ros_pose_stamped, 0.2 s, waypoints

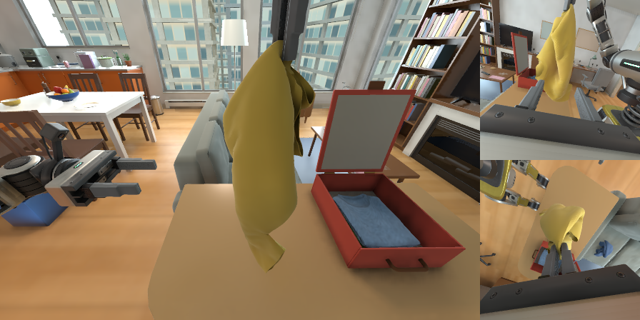R 398 -58 533, 0 0 -100, 75 66 0, 7. L 382 186 333, 0 -100 0, -100 0 0, 60. Base. Head 0 34. Camera 128 0 542, 83 0 -56, 0 -100 0
right_pose: {position: {x: 0.3981, y: -0.0576, z: 0.5333}, orientation: {x: 0.414, y: 0.910, z: 0.000, w: 0.000}}
right_gripper: {position: 0.0074}
left_pose: {position: {x: 0.3816, y: 0.1861, z: 0.3334}, orientation: {x: 0.500, y: -0.500, z: 0.499, w: 0.502}}
left_gripper: {position: 0.0600}
base: {forward: 0.0000, left: 0.0000, turn_left: 0.000}
head: {pan: 0.001, tilt: 0.599}

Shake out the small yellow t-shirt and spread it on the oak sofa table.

right_pose: {position: {x: 0.3981, y: -0.0596, z: 0.5333}, orientation: {x: 0.358, y: 0.934, z: 0.000, w: 0.000}}
right_gripper: {position: 0.0081}
left_pose: {position: {x: 0.3836, y: 0.1861, z: 0.3294}, orientation: {x: 0.500, y: -0.500, z: 0.498, w: 0.502}}
base: {forward: -0.0006, left: 0.0000, turn_left: 0.000}
head: {pan: 0.001, tilt: 0.615}
